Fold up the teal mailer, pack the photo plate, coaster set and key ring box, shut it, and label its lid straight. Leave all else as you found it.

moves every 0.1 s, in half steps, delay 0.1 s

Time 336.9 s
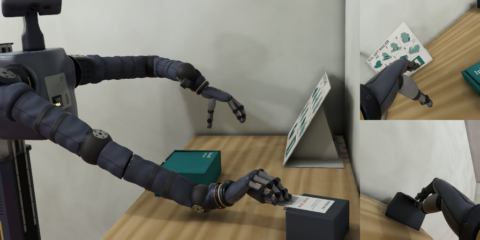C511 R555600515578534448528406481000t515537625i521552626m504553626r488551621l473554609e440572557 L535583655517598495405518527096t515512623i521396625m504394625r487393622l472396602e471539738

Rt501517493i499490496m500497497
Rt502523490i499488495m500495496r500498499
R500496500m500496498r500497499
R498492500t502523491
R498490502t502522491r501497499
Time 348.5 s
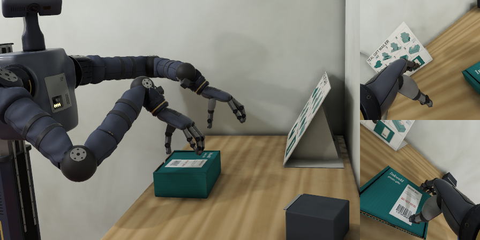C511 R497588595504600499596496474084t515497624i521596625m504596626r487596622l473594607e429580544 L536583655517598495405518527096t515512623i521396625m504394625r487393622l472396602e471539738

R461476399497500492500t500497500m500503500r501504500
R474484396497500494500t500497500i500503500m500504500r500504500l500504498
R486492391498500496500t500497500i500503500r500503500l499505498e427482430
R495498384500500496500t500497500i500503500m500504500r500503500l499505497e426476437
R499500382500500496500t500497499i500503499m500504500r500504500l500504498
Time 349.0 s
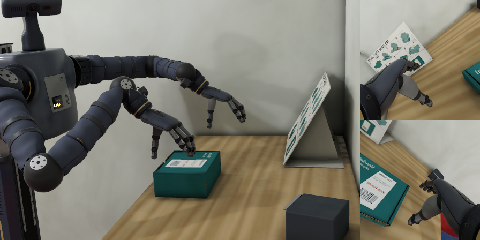C511 R490583566511599497596489474096t515491624i522602625m504602625r488602622l472600605e411577524 L536583655517598495405518527096t515512623i521396625m504394625r487393622l472396602e471539738

R499502382t500497499l500503498
R500500390500502496500m500502500
R500498432
R500500478l500500501
R500500500498500500500l500501500
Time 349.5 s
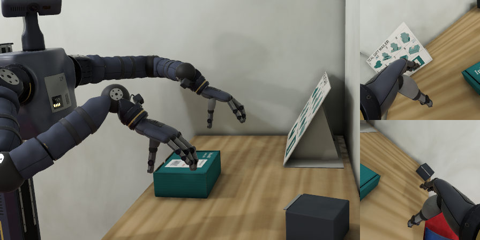C511 R490583538513599497595486473096t515488623i521602626m504606625r488606622l472604602e394572513 L535583654517598495405518527096t515512623i521396625m504394625r487393622l472396602e471539738

R500500502
hold
R500500500
hold
hold
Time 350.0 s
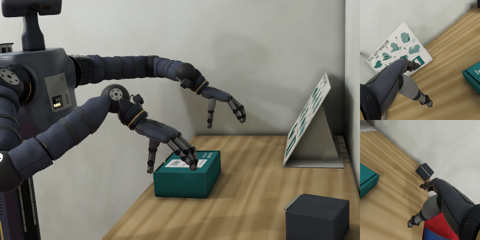C511 R490583538513599497595486473096t515488623i521602626m504606625r488606622l472605602e394572513 L536583655517598495405518527096t515512623i521396625m504394625r487393622l472396602e471539738

hold
hold
hold
hold
hold
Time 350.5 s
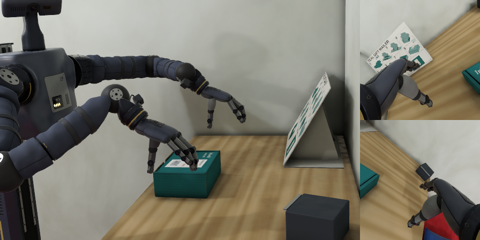C511 R490583538513599497595486473096t515488623i521602626m504606625r488606622l472605602e394572513 L536583655517598495405518527096t515512623i521396625m504394625r487393622l472396602e471539738

hold
hold
hold
hold
hold
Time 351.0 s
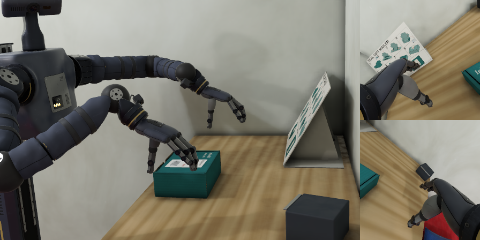C511 R490583538513599497595486473096t515488623i521602626m504606625r488606622l472605602e394572513 L536583655517598495405518527096t515512623i521396625m504394625r487393622l472396602e471539738

done
